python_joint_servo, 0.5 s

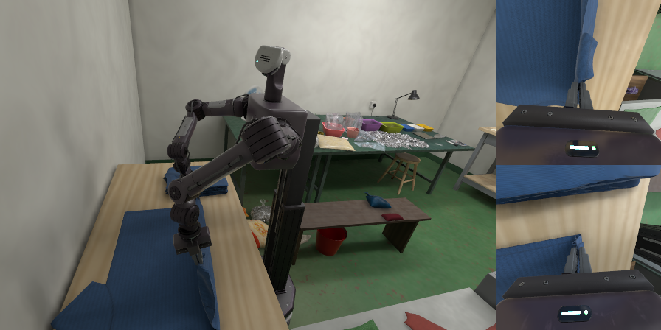R joints 79 28 -111 95 -72 5 66, 355 -116 75, -33 -1 -95, -95 -2 33, 4. L joints -50 128 16 108 -53 18 44, 379 374 163, -19 0 -98, -98 -2 19, 4. Torso joints 829. Base. Camera 422 980 852, -25 -85 -46, -97 24 9
right.servo_j([1.380, 0.487, -1.941, 1.657, -1.264, 0.091, 1.146])
right.gripper.move(0.004)
left.servo_j([-0.868, 2.229, 0.275, 1.892, -0.927, 0.317, 0.770])
left.gripper.move(0.004)
torso.move(0.829)
base.move(0.000, 0.000, 0.000)

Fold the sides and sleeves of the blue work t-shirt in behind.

right.servo_j([1.404, 0.414, -2.000, 1.529, -1.253, 0.217, 1.089])
right.gripper.move(0.000)
left.servo_j([-1.016, 2.336, 0.343, 1.729, -0.888, 0.411, 0.761])
left.gripper.move(0.000)
